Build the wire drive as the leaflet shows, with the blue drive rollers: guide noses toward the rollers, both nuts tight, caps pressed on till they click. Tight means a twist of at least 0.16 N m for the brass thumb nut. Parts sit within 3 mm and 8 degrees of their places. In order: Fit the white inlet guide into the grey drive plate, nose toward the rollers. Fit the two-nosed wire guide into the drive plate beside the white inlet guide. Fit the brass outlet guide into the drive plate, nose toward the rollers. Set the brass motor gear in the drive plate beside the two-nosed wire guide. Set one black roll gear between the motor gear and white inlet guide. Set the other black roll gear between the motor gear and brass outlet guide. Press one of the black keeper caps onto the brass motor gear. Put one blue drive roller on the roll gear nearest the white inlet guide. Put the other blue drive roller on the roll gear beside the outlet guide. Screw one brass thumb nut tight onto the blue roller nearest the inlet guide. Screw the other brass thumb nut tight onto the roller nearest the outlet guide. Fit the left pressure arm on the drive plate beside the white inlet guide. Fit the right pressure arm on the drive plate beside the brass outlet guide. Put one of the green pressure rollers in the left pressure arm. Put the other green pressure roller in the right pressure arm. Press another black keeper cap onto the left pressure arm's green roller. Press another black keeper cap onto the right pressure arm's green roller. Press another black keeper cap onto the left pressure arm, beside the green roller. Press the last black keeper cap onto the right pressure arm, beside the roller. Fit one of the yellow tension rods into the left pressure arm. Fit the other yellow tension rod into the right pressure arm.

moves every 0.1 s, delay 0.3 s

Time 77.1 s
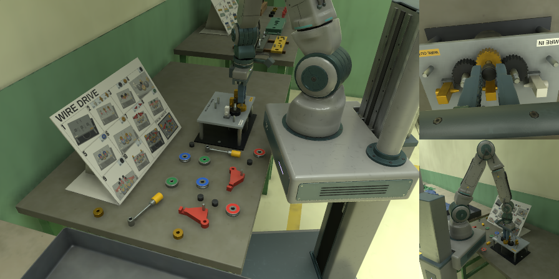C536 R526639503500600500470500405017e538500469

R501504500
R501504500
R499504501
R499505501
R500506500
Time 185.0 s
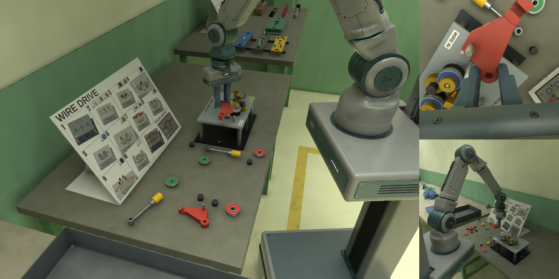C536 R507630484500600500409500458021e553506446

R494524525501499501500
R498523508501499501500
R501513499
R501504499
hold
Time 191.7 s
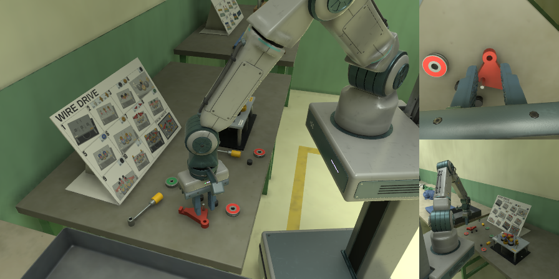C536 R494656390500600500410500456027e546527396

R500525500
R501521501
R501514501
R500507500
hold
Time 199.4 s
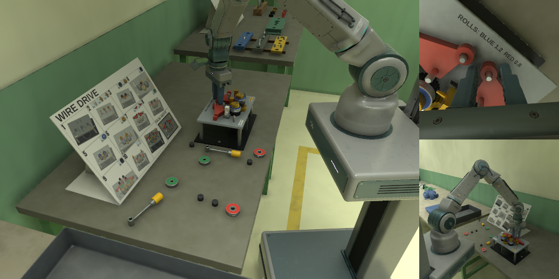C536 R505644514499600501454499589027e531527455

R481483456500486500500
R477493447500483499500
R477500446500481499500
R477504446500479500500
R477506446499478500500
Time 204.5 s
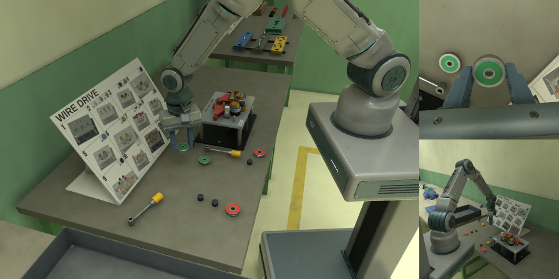C536 R478646447500600500408500461039e533525426

R527481546500476499500
R527482546500476500500
R528485547500477500500
R528489547500478499500
R528495548500480499500
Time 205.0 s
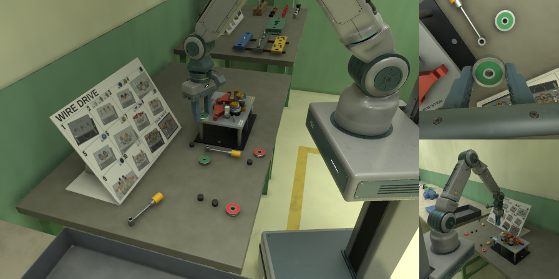C536 R493634472500600500434500425039e545512444

R526501545500483500500
R519510532500488500500
R510517516500493500500
R503513506
R501504501
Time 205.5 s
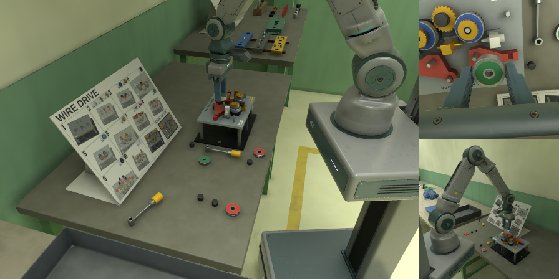C536 R508632497500600500466500406039e554507461

hold
hold
R499500500
hold
hold
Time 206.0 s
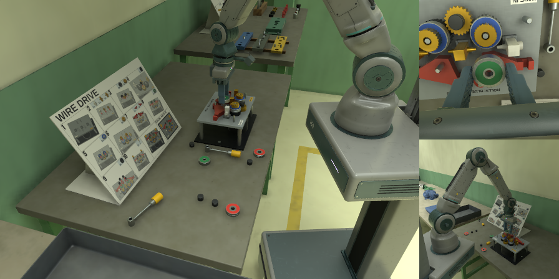C536 R510636499500600500470500405039e552509465

R499500500
hold
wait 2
R501501500
R503503500
R502504500
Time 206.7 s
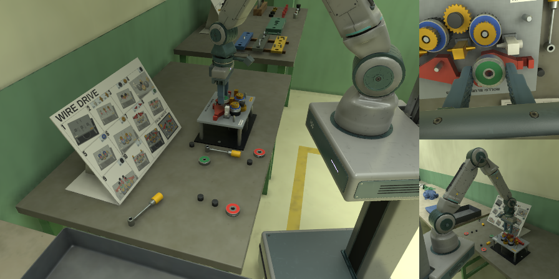C536 R509636499500600500470500405039e552509465

R500504500
R499504500
R500504500
R500504500
R500505500
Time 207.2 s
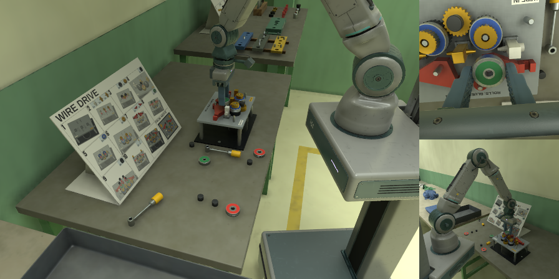C536 R510638499500600500470500405039e551510466

R500505500
R501505500
R501504500
R500504500
R500505500
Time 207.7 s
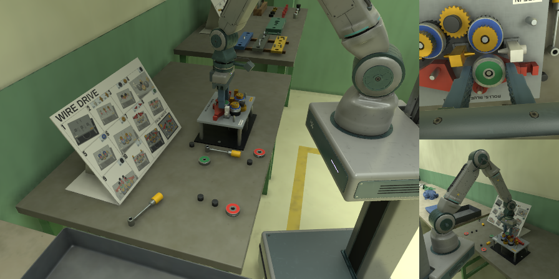C536 R510641499500600500470500405039e550511466

R500505500
R500504500
hold
R500500500
hold
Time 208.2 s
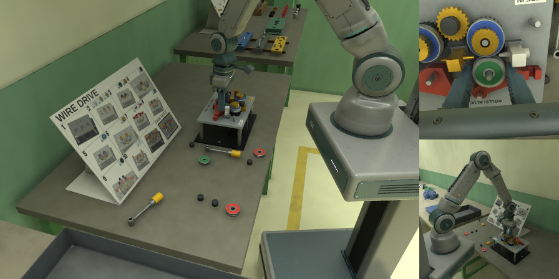C536 R510644499500600500470500405039e548513467

hold
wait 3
R500500500500500500514
R500500500500500500505
hold
hold
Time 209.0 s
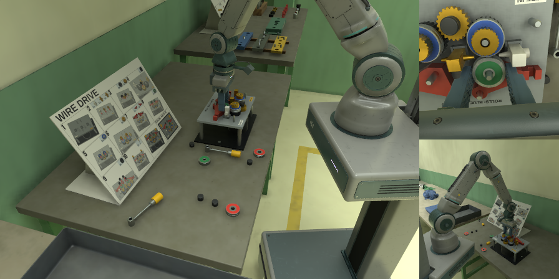C536 R510644499500600500470500405039e548513468

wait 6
R501500499
hold
hold
hold
R500486500
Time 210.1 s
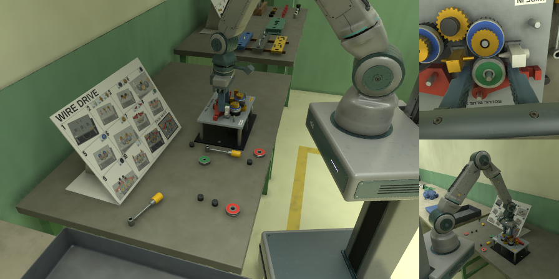C536 R510644499500600500470500405044e548513467

R499472498
R494467486500499500500
R488472470500498500500
R481487455500497500500
R479504446500496500500
R478518445500496500500
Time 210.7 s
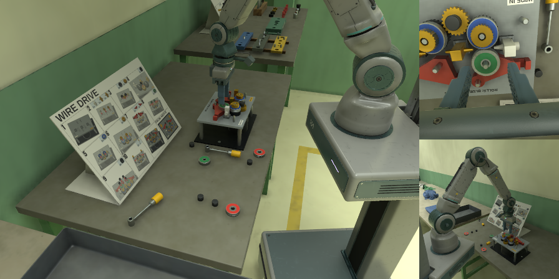C536 R509634497500600500470500404044e553508463

R479527447500497500500
R481535452500497500500
R484541459500497500500
R489540472499497500500
R494533485
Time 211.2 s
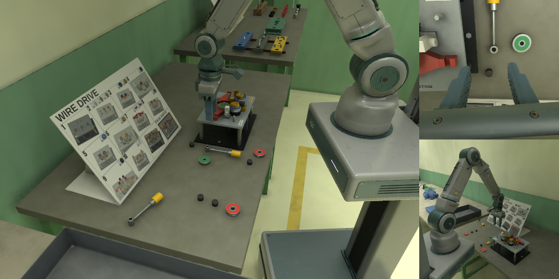C536 R498637469500600500476500403044e548509450

R499518495
R500505499500500501500
hold
hold
R501511501500500500510
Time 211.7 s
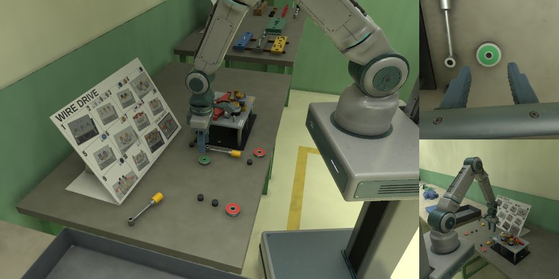C536 R492655456501600500480500402044e535521445

R501522501
R500527501
R500526501
R501521500
R500515500
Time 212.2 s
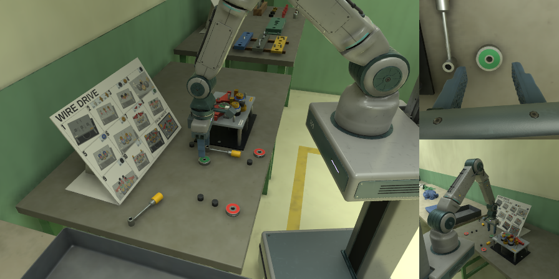C536 R493660456500600500480500402054e532524446

R500508500
hold
hold
hold
R500500500500500500460
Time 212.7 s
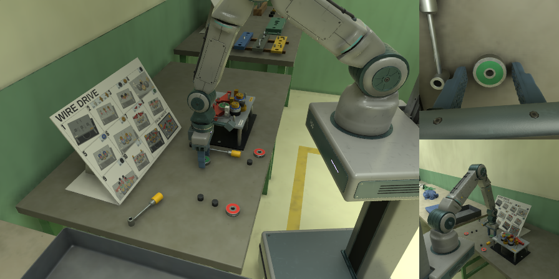C536 R493670456500600500480500402054e527531447

R500500500500500500460
R500500500500500500462
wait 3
R500486500
R500470502
R503455507500501500500
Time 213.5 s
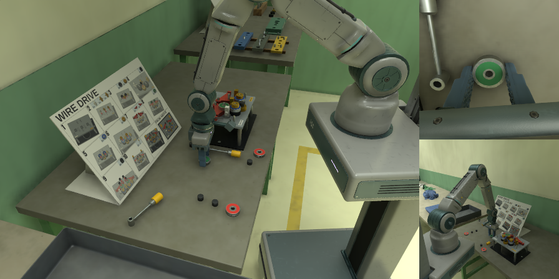C536 R493670456500600500480500402038e527531447

R505447514
R508446523500502500500
R511450531500503500500
R514457539
R516465545500502499500
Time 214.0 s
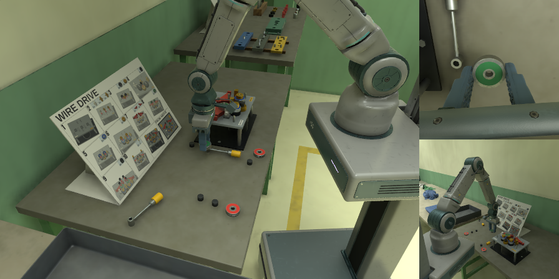C536 R494652459500600500479500402038e537519447

R518472550500503499500
R519479553
R519486554501502500500
R520493555501503500500
R520503555
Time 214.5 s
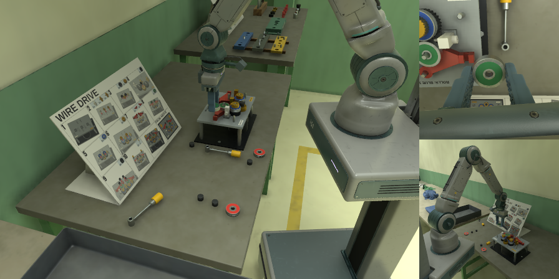C536 R502631481500600500475500403038e554506455

R519513552500502500500
R513521536
R506523518
R502515505
R501505501
